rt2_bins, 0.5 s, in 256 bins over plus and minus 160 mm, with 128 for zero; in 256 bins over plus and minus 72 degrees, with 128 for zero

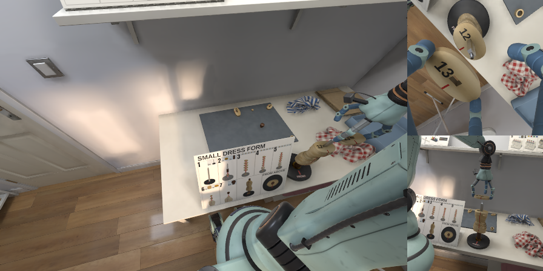R 208 -362 343, 7 -2 -100, 37 -93 4, 98, tips 0 -60 147, 44 25 147, -51 30 147. Base. Camera 42 194 725, 55 -13 -82, -22 -97 0

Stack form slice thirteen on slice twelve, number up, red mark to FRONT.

0 137 126 123 128 128 127 107 128 128 128 128 128 128 128 128 128 128 128 128
